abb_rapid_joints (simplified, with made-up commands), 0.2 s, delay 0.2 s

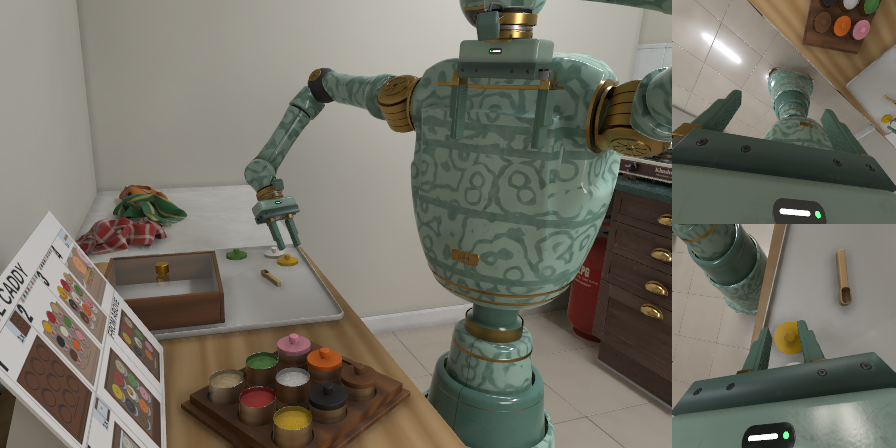R joints 56 105 -102 99 -54 63 -146, 196 -484 877, 5 60 -80, 100 -9 -1, 36. L joints 128 41 -88 116 -100 122 -144, 357 152 1222, 0 -1 -100, 0 -100 1, 110. Torso joints 356. Base. Camera 1019 510 1296, -68 -68 -27, -71 70 2
T_ROB_R: MoveAbsJ [55.5,105.3,-101.6,99.0,-54.1,62.9,-146.1], v10, fine, tool0;
T_ROB_R: g_MoveTo 36.2;
T_ROB_L: MoveAbsJ [127.7,41.0,-88.4,116.0,-100.2,122.0,-144.0], v10, fine, tool0;
T_ROB_L: g_MoveTo 110.0;
Set_torso [356.3];
Set_base [0.0,0.0,0.0];

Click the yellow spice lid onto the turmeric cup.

T_ROB_R: MoveAbsJ [55.4,104.6,-102.1,98.2,-53.8,62.5,-146.5], v20, fine, tool0;
T_ROB_L: MoveAbsJ [127.7,41.0,-88.5,115.9,-100.2,122.0,-144.0], v10, fine, tool0;
Set_base [-0.1,-0.1,0.0];
